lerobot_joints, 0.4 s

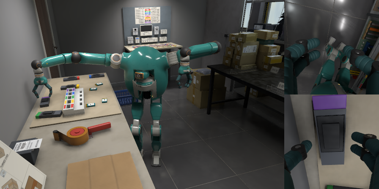R joints 68 100 -54 46 -74 89 31, 405 -732 71, 1 0 -100, -43 90 0, 66, tips 0 -42 146, 12 40 147, -12 40 147. L joints 127 104 -86 132 -68 89 -4, 361 301 138, 0 0 -100, 51 -86 0, 38, tips 0 28 145, 12 -27 146, -12 -27 146. Torso joints 400. Base. Camera 1727 172 637, -92 -11 -38, -11 99 -3
{"right_j1.pos": 68.4, "right_j2.pos": 100.3, "right_j3.pos": -53.8, "right_j4.pos": 45.7, "right_j5.pos": -74.0, "right_j6.pos": 88.6, "right_j7.pos": 30.9, "right_grip.pos": 52, "right_thumb_x.pos": 0.0, "right_thumb_y.pos": -42.4, "right_thumb_z.pos": 145.8, "right_index_x.pos": 11.5, "right_index_y.pos": 40.3, "right_index_z.pos": 146.7, "right_middle_x.pos": -11.5, "right_middle_y.pos": 40.3, "right_middle_z.pos": 146.7, "left_j1.pos": 126.9, "left_j2.pos": 103.6, "left_j3.pos": -86.3, "left_j4.pos": 132.2, "left_j5.pos": -68.4, "left_j6.pos": 89.0, "left_j7.pos": -4.4, "left_grip.pos": 30, "left_thumb_x.pos": 0.0, "left_thumb_y.pos": 28.1, "left_thumb_z.pos": 145.1, "left_index_x.pos": 11.5, "left_index_y.pos": -27.0, "left_index_z.pos": 146.2, "left_middle_x.pos": -11.5, "left_middle_y.pos": -27.0, "left_middle_z.pos": 146.2, "t1.pos": 399.7, "forward.pos": 0.0, "left.pos": 0.0, "turn_left.pos": 0.0}

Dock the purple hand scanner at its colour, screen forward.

{"right_j1.pos": 65.9, "right_j2.pos": 99.0, "right_j3.pos": -54.3, "right_j4.pos": 46.0, "right_j5.pos": -72.7, "right_j6.pos": 85.6, "right_j7.pos": 31.8, "right_grip.pos": 53, "right_thumb_x.pos": 0.0, "right_thumb_y.pos": -43.0, "right_thumb_z.pos": 145.8, "right_index_x.pos": 11.5, "right_index_y.pos": 40.8, "right_index_z.pos": 146.7, "right_middle_x.pos": -11.5, "right_middle_y.pos": 40.8, "right_middle_z.pos": 146.7, "left_j1.pos": 126.9, "left_j2.pos": 103.6, "left_j3.pos": -86.3, "left_j4.pos": 132.2, "left_j5.pos": -68.4, "left_j6.pos": 89.0, "left_j7.pos": -4.4, "left_grip.pos": 30, "left_thumb_x.pos": 0.0, "left_thumb_y.pos": 28.4, "left_thumb_z.pos": 145.2, "left_index_x.pos": 11.5, "left_index_y.pos": -27.1, "left_index_z.pos": 146.1, "left_middle_x.pos": -11.5, "left_middle_y.pos": -27.1, "left_middle_z.pos": 146.1, "t1.pos": 399.6, "forward.pos": 0.0, "left.pos": 0.0, "turn_left.pos": 0.0}
